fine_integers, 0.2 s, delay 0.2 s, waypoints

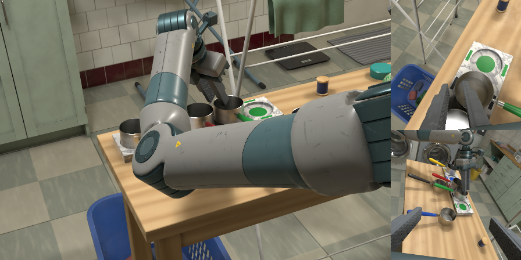R 548 -143 251, 45 74 -51, 89 -35 28, 128. L 790 168 62, 30 -43 -85, -82 -57 0, 26. Camera -361 642 737, 80 -29 -52, -37 -93 -6
54830,-14306,25060,-19190,-15533,-13290,12800,79035,16809,6183,24891,-12939,6942,2617

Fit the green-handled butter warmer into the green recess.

54819,-14248,25080,-19192,-15544,-13287,12800,79047,16778,4867,24959,-12975,6939,2617
